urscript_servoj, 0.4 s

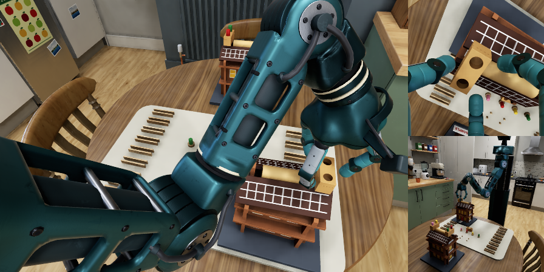R joints 38 23 115 -39 -107 -143, 357 -314 253, -1 -8 -100, 12 99 -8, 53, tips 0 -35 152, 30 18 153, -31 18 152. Torso joints 721. Base. Camera 100 -176 588, 66 15 -74, 17 -98 -5
servoj([0.6666, 0.4000, 2.0149, -0.6784, -1.8662, -2.5016])
rq_move(163)
set_thumb([0.000, -0.035, 0.152])
set_index([0.030, 0.018, 0.153])
set_middle([-0.031, 0.018, 0.152])
set_torso([0.721])
set_base([0.000, 0.000, 0.0000])

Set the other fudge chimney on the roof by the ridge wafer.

servoj([0.6290, 0.4531, 2.0227, -0.6814, -1.9103, -2.5527])
rq_move(169)
set_thumb([0.000, -0.032, 0.152])
set_index([0.029, 0.016, 0.153])
set_middle([-0.029, 0.016, 0.152])
set_base([0.000, 0.000, -0.0003])
